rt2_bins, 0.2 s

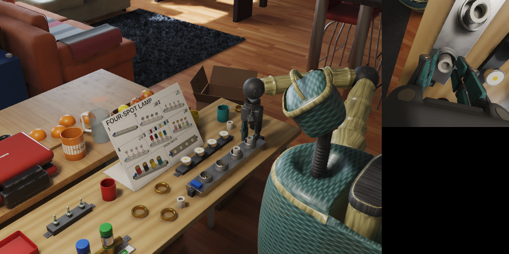R 497 -341 75, 0 0 -100, 98 21 0, 37. Base. Camera -328 1010 1120, 55 -64 -54, -76 -65 -1

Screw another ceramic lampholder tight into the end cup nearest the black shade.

0 128 128 128 128 128 208 170 128 128 128
